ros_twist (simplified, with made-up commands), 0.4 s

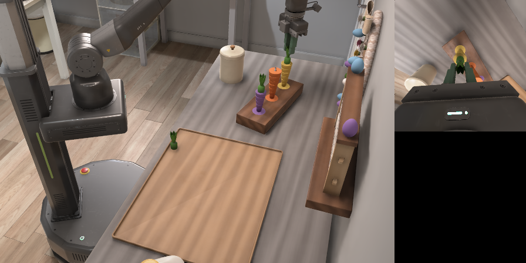R 789 -41 206, 0 0 -100, 25 -97 0, 21. Base. Camera 228 -1293 934, 13 76 -64, 98 -18 -1

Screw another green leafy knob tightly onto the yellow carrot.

twist: {linear: {x: -0.002, y: -0.002, z: 0.000}, angular: {x: 0.00, y: 0.00, z: -0.01}}
gripper: {position: 0.050}
cmd_vel: {linear: {x: 0.000, y: 0.000}, angular: {z: 0.000}}
